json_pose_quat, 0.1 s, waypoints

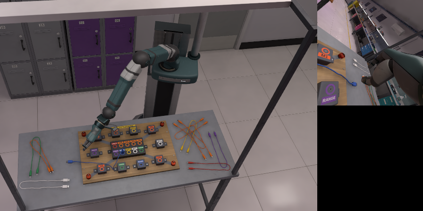R 684 -439 138, 25 -42 -87, 87 -30 40, 20, tips 15 23 124, 15 71 125, 6 43 74. Base. Camera 1733 -135 1846, -64 4 -77, -5 99 10
{"arm": {"position": [0.684, -0.439, 0.138], "rotation": [0.254, 0.805, 0.536, -0.012], "gripper": 0.020, "thumb": [0.015, 0.023, 0.124], "index": [0.015, 0.071, 0.125], "middle": [0.006, 0.043, 0.074]}, "base": [0.000, 0.000, 0.000]}

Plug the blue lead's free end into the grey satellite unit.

{"arm": {"position": [0.691, -0.462, 0.135], "rotation": [0.278, 0.771, 0.569, -0.069], "gripper": 0.019}, "base": [0.001, 0.000, 0.000]}
